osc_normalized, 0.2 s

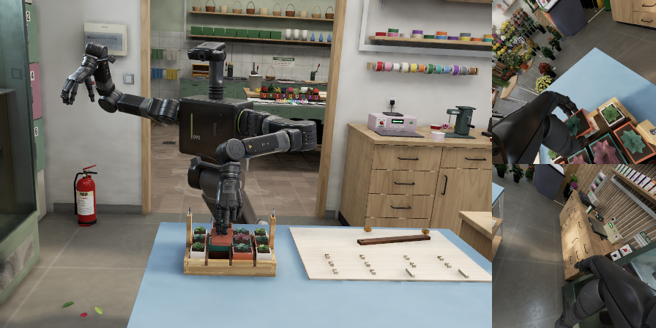R 326 -439 409, 0 0 -100, 100 0 0, 96, tips 15 -12 123, 21 106 124, 4 106 125, -13 107 122, -28 104 102. L 571 383 141, -11 -7 -99, -86 -50 13, 41, tips 15 -18 124, 24 -73 125, 7 -73 124, -10 -42 57, -21 -41 52. Base. Camera 1631 989 657, -86 -44 -26, -46 88 5

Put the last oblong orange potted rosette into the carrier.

[0.002, -0.003, -0.002, 0.000, 0.000, 0.000, -1.00, 0.000, 0.000, 0.000, 0.000, 0.000, 0.000, 0.000, 0.000, 0.000, 0.000, 0.000, 0.000, 0.000, 0.000, 0.000, 0.029, -0.037, -0.117, 0.000, 0.000, 0.000, 0.46, 0.000, 0.000, 0.000, 0.000, 0.000, 0.000, 0.000, 0.000, 0.000, 0.000, 0.000, 0.000, 0.000, 0.000, 0.000, 0.000, 0.000, 0.000]
